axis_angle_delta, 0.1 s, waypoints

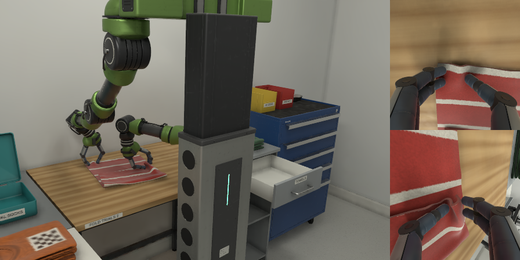R 459 -87 833, -12 -66 -75, -13 -73 67, 21, tips 0 -18 145, 12 19 146, -12 20 146. L 672 92 819, 1 2 -100, -18 -98 -2, 31, tips 0 25 145, 12 -23 146, -12 -23 146. Base. Camera -926 799 1497, 73 -63 -28, -65 -76 3

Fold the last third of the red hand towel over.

right position: 0.1 0.0 0.2; rotation: 0.92 -0.40 0.06 0.4; gripper: 1.2; thumb: 0.0 0.4 -0.1; index: 0.0 -0.4 -0.1; middle: 0.0 -0.5 -0.1
left position: -0.1 0.1 -0.3; rotation: 0.87 0.45 0.22 0.3; gripper: 3.3; thumb: 0.0 0.1 0.0; index: 0.0 -0.1 0.0; middle: 0.0 0.0 0.0
base: 0.0 0.0 -0.1
